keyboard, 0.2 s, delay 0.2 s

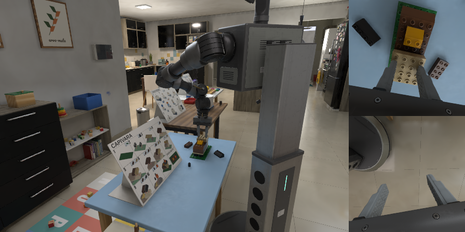R 652 477 1338, 0 100 0, 22 0 98, 74. L 164 509 1194, 0 100 0, -92 0 39, 38. Base. Camera 619, -1 30 95, 100 3 0

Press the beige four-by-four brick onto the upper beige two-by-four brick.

L> f4
